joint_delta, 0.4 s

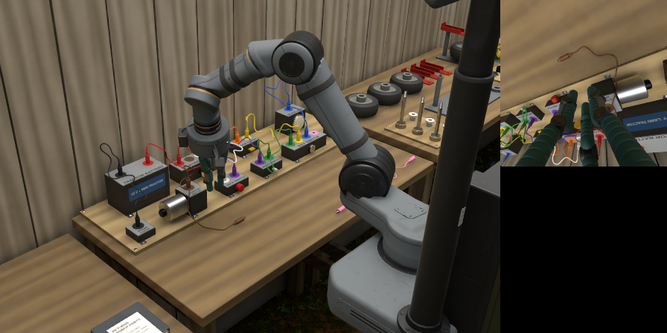R joints 11 -36 28 99 -38 60 7, 609 61 125, 20 -23 -95, -25 93 -28, 21. Torso joints 722. Base. Camera -398 932 937, 61 -61 -50, -70 -71 1

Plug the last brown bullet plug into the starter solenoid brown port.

R397559632387360703330500
